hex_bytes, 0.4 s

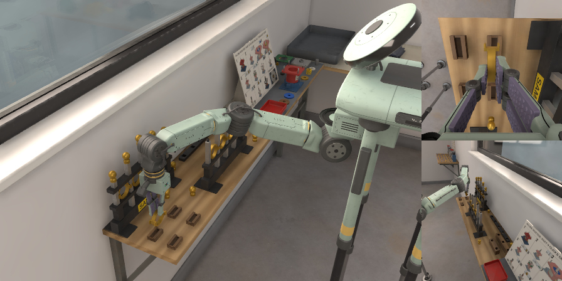R -175 985 1100, -1 100 0, -89 -1 46, 11. Base. Camera 1096, 0 55 84, 100 0 0

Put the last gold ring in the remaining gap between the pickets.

4556CB597800800800FF2800800800
